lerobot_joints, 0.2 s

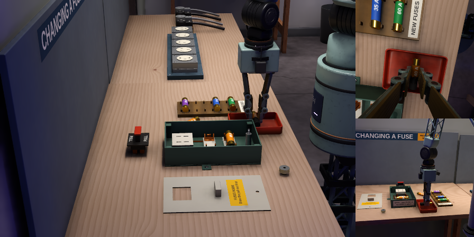R joints -37 30 138 0 12 -53, 432 304 46, 0 0 -100, -100 0 0, 20. Torso joints 227. Camera 703 1812 756, -1 -90 -43, -100 2 -2
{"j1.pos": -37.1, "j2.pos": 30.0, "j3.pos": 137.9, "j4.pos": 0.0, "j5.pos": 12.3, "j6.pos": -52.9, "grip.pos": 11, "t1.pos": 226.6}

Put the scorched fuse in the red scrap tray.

{"j1.pos": -37.1, "j2.pos": 31.2, "j3.pos": 138.3, "j4.pos": -0.1, "j5.pos": 10.6, "j6.pos": -52.8, "grip.pos": 0, "t1.pos": 226.7}
